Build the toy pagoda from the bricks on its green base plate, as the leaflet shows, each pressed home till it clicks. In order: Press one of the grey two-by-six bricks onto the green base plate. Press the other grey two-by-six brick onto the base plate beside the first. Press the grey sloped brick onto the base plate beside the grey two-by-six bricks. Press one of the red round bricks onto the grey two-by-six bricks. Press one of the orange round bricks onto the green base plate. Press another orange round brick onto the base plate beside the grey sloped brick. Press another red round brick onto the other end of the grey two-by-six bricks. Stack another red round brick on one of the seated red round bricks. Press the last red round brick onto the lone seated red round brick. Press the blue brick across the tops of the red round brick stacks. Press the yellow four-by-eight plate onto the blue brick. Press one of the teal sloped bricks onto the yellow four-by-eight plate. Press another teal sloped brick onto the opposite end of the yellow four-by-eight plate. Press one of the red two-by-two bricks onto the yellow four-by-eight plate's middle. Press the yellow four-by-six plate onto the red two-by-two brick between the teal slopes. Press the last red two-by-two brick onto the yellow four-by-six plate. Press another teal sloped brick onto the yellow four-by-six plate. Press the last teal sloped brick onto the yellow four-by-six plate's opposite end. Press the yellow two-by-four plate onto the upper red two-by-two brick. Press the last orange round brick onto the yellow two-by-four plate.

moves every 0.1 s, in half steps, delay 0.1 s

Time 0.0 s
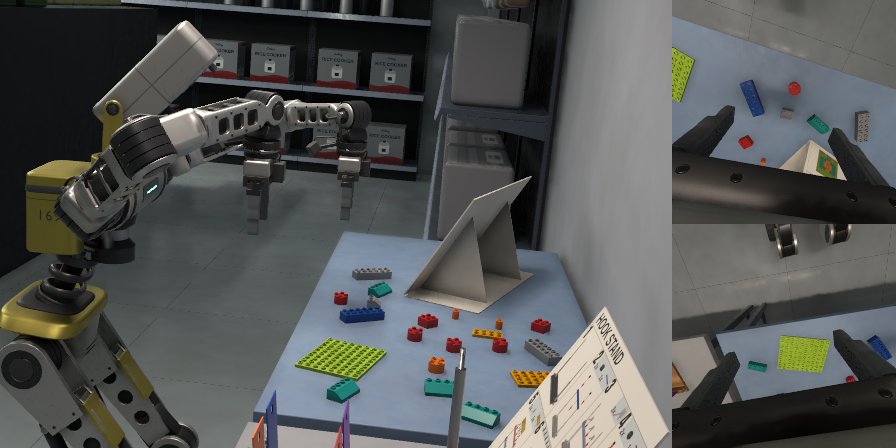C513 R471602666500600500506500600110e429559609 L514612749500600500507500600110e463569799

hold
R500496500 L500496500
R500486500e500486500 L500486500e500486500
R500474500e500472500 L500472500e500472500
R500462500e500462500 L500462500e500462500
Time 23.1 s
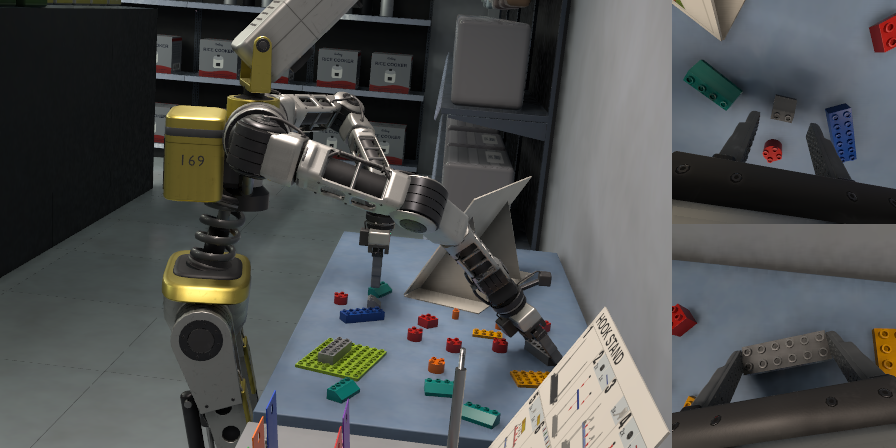C513 R619664693564574520531500405094e542581640 L534653755500600500492500400055e509564814

R500500500500500500490
R500500500500500500490
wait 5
Re496512493
Re490526484
Re490532486
Re488534485
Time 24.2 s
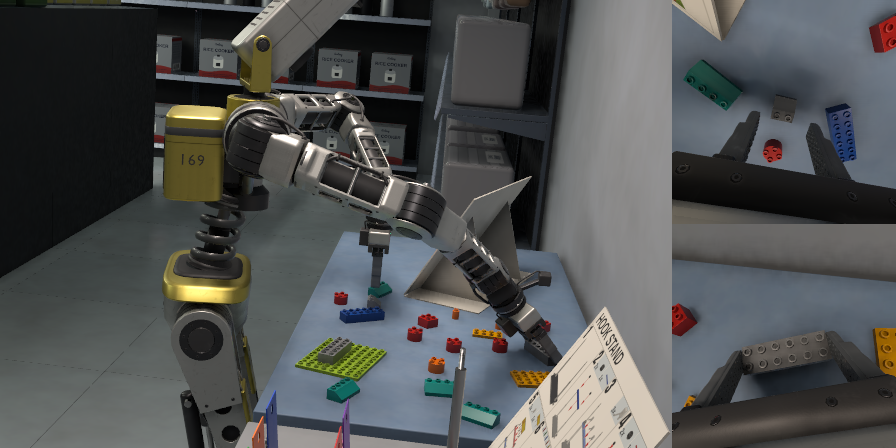C513 R619664693563575520531500405094e541585638 L534653755500600500492500400055e509564814

Re486536487
Re485536490
R502500499e484534494
Re482534496
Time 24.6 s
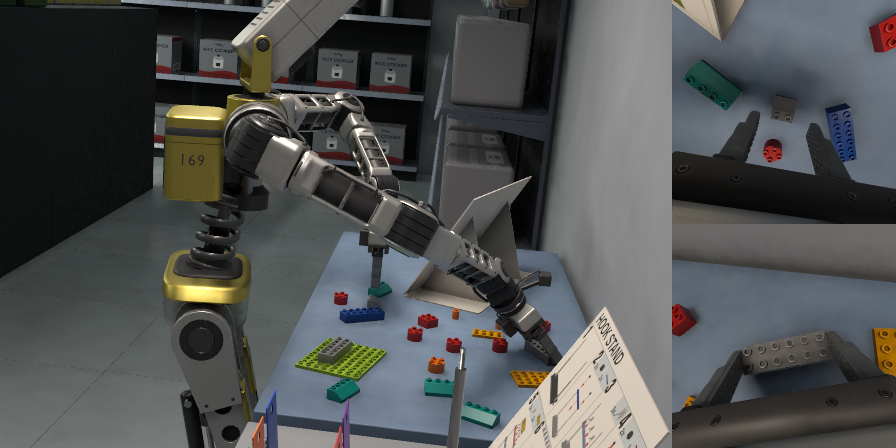C513 R619664693563575520531500405094e537593635 L534653755500600500492500400055e509564814

Re483534498
Re481534499
R500496500e483530498
R498472501e491510488
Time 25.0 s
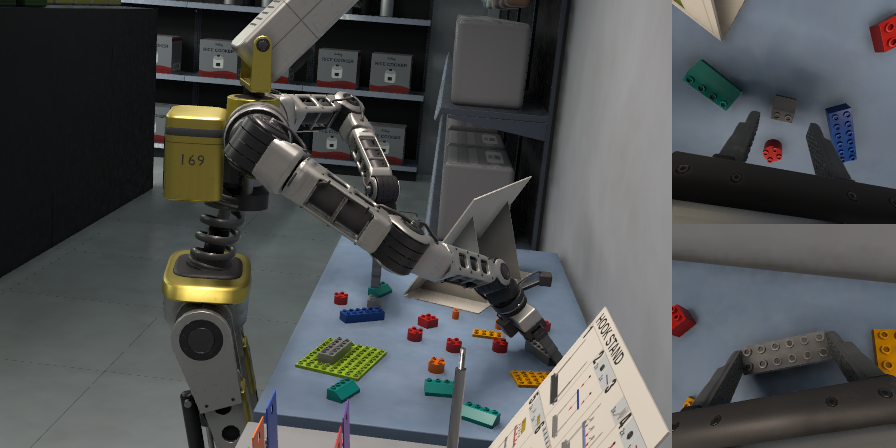C513 R619664692563575520531500405094e534599635 L534653755500600500492500400055e509564814

R492446500502498499500e500488469
R463440493500480500500
R430450486500460500500
R410468483500446500500
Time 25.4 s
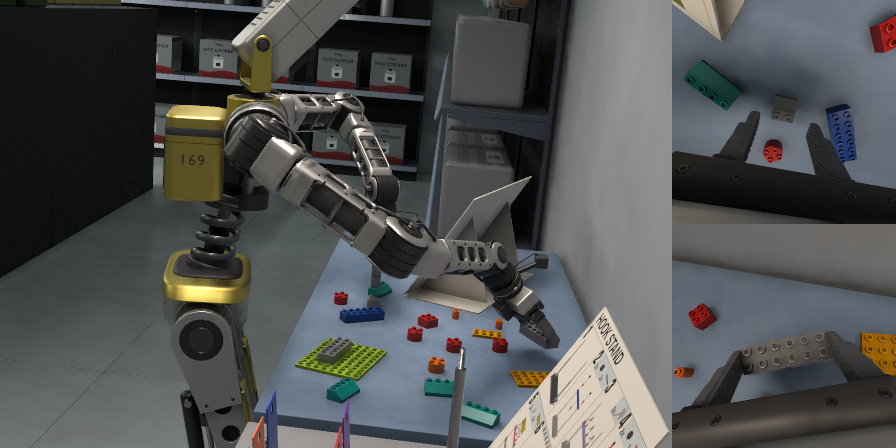C513 R614653692561574527540500409094e533598627 L534653755500600500492500400055e509564814

R403486485500440500500
R405496486501436502500
R407502486501434502500
R411506485501432502500
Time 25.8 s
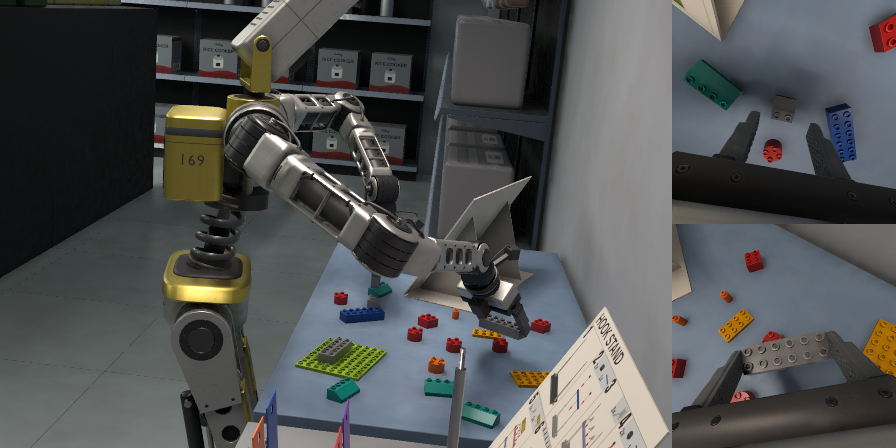C513 R591650688540575553580500440094e525590604 L534653755500600500492500400055e509564814

R413506484500432500500
R415504484500432500500
R415504484501432502500
R414504482502430501500
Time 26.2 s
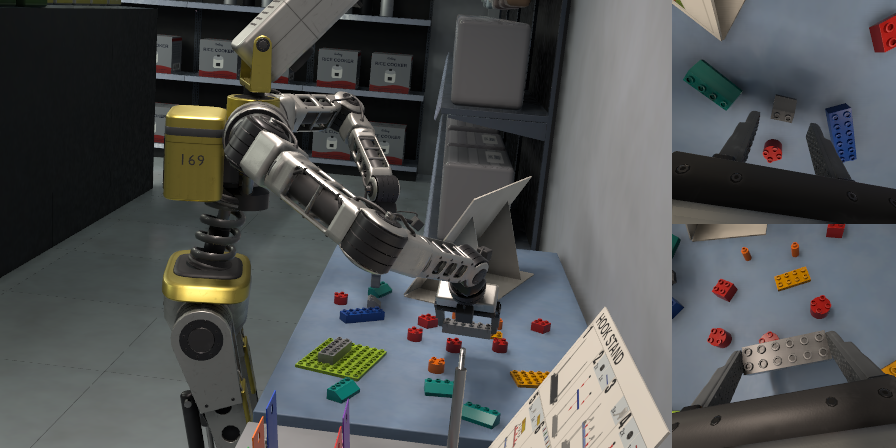C513 R572651684509575566599500487094e520588597 L534653755500600500492500400055e509564814

R414506480502430501500
R415506477500432500500
R415504475500432500500
R412506474500432500500
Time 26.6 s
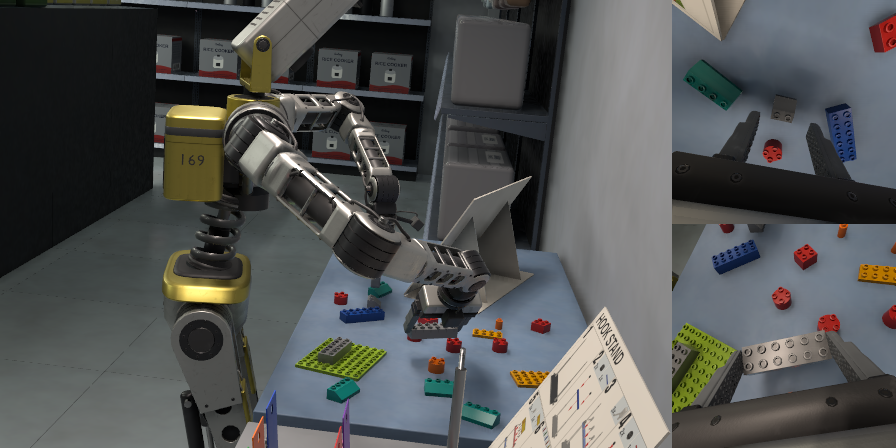C513 R553652679475574562592500538094e518589596 L534653755500600500492500400055e509564814

R412506472498434501500
R409506471498436501500
R409504471500438500500
R413506470500446500500
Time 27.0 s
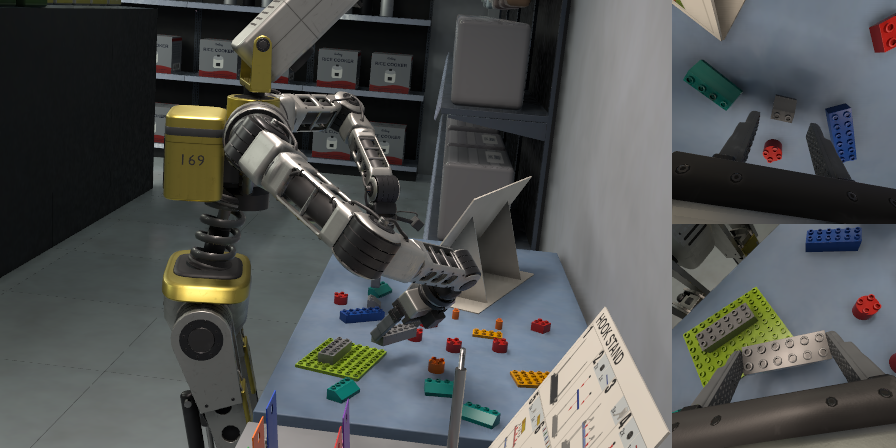C513 R534653673449574543564499577094e518590596 L534653755500600500492500400055e509564814

R422508471499454502500
R436518478499464502500
R450524484500476500500
R471528491500488500500
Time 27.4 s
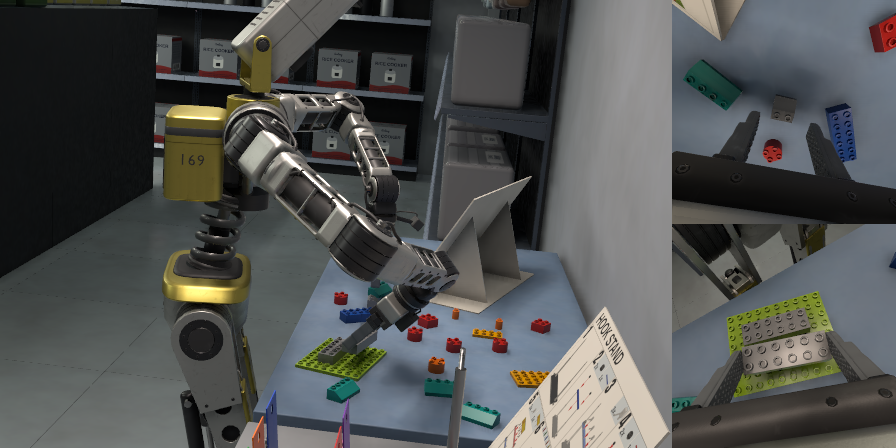C513 R519656668438574527540500592094e517591595 L534653755500600500492500400055e509564814

R491526496
R500516500
hold
hold
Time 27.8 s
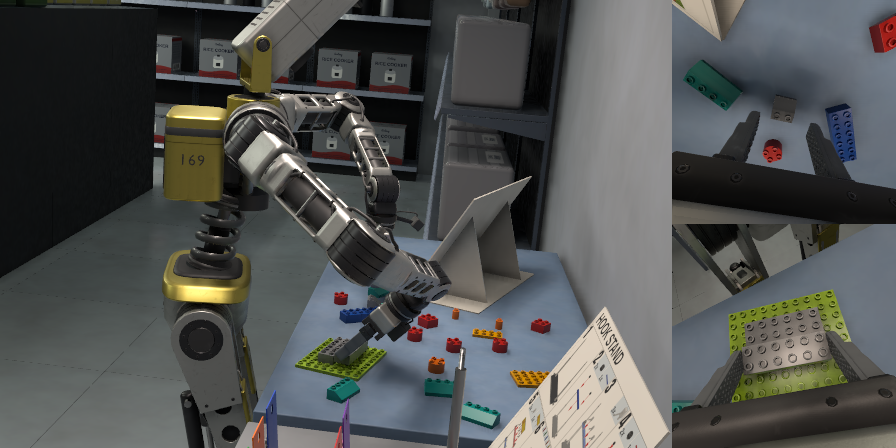C513 R518660667438574526538500592094e517592596 L534653755500600500492500400055e509564814

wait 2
R499502502
R499504504
R499506502500498500500
R500508500
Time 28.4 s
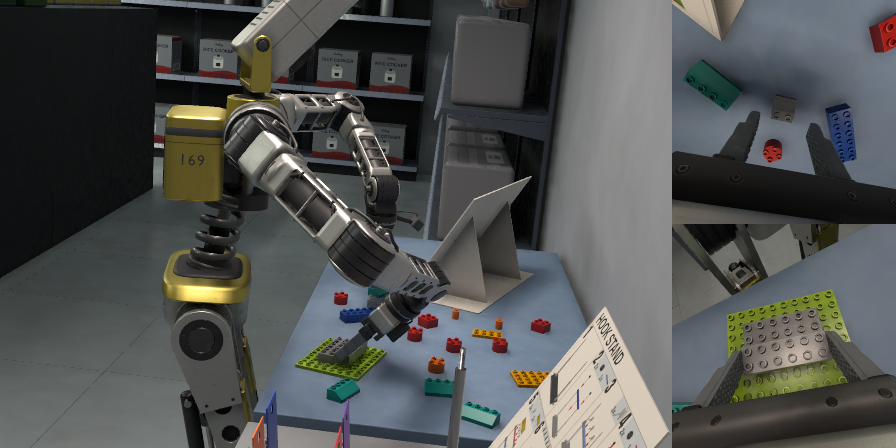C513 R518661668438574525538500592094e517593596 L534653755500600500492500400055e509564814

R500514500
R498518501
R498524499
R498530499499502498500
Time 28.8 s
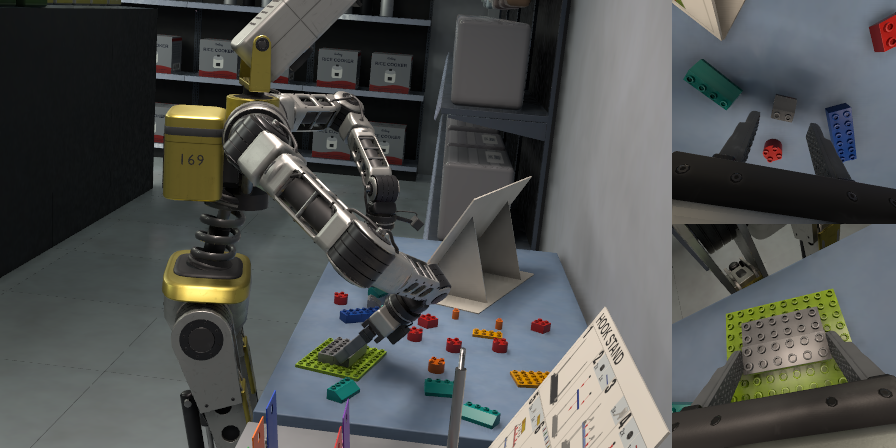C513 R518661668437573526538500593094e517593597 L534653755500600500492500400055e510564814

R496534499497502497500
R495532497
hold
hold
R498516499
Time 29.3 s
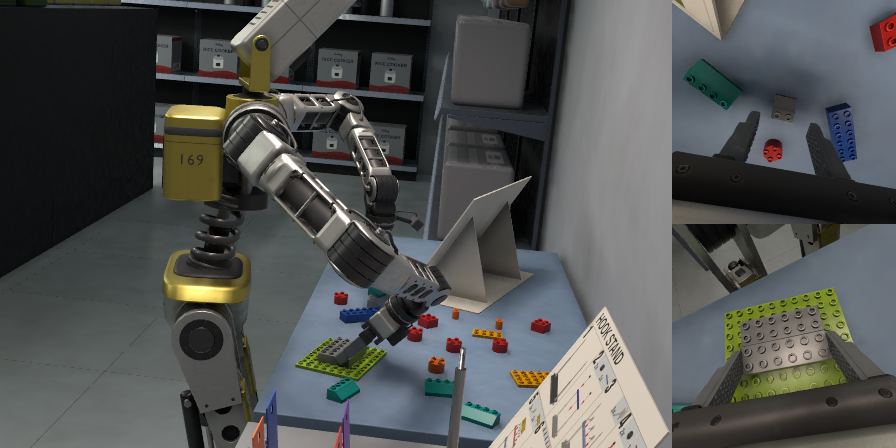C513 R517662668437573526538500593094e517594597 L534653755500600500492500400055e510564814

R500504500500500500512
R500500500
hold
hold
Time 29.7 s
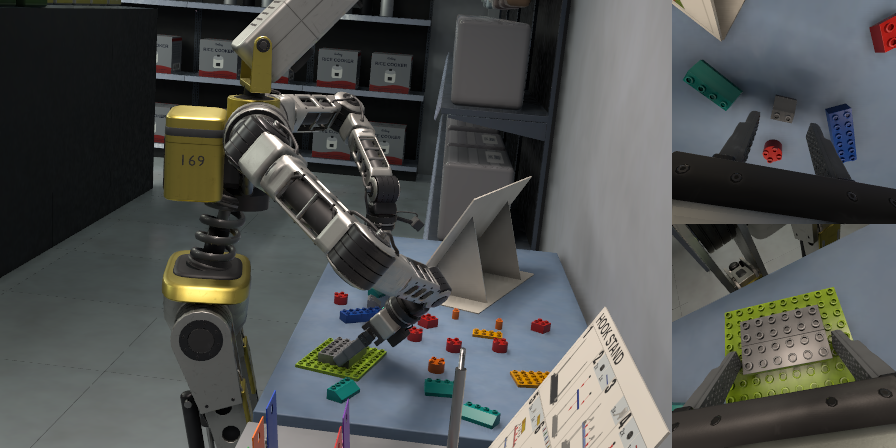C513 R517662668437573526538500593106e517594597 L534653755500600500492500400055e509564814

hold
hold
R504474501 L502522499
R512448505499504498460 L502542499
R537446515495524489460 L500548500
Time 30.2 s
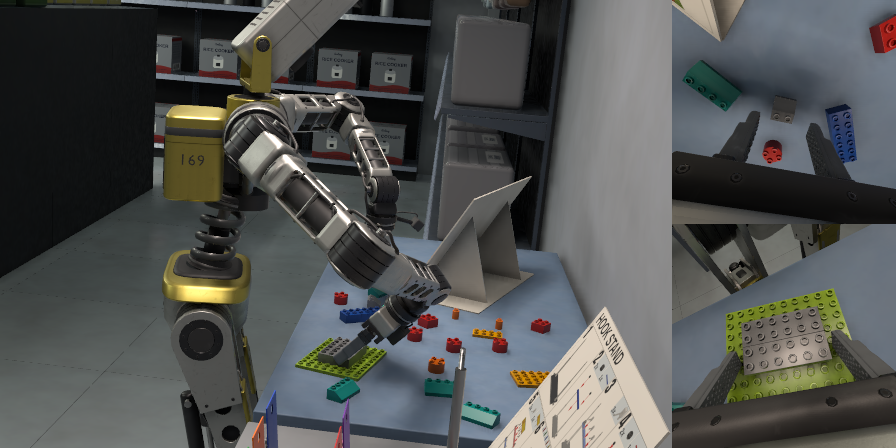C513 R518658668437574526538500592106e517592596 L534656754500600500492500400055e510566813

R562456523488544480460 L501544502
R573470524484554478466e503468487 L500534500
R575482523481560476500 L500524500502502499460
R574490521477562477500 L500512500500500500460
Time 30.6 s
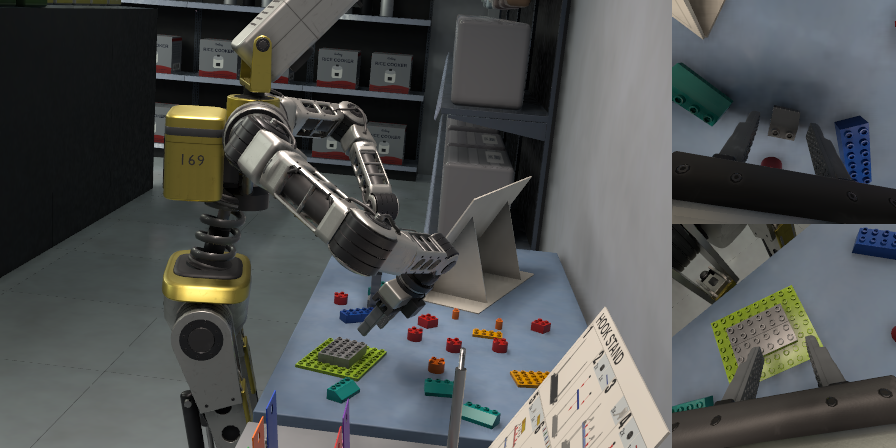C513 R531650673459584535566501575039e517585593 L534664755500600500492500400055e512570811

R571492518474564480500 L500504500500500500460
R567492517473564485500 L500500500500500500490
R566492515472564487500 L500500500500500500490
R568492513469564492500 L502500499500500500490
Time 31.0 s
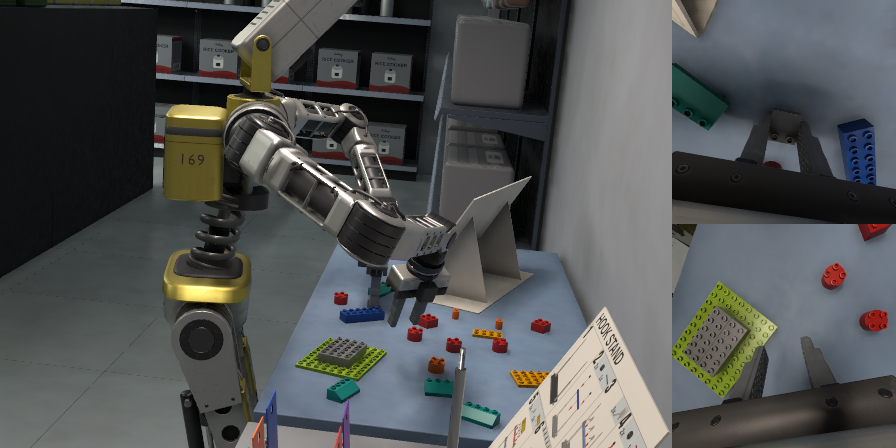C513 R547648676488595530593500536039e523583597 L534665755500600500492500400030e512571811

R568492513467562494500
R568490513468560498500 L500500500
R566490513473556501500
R555490512480542501500
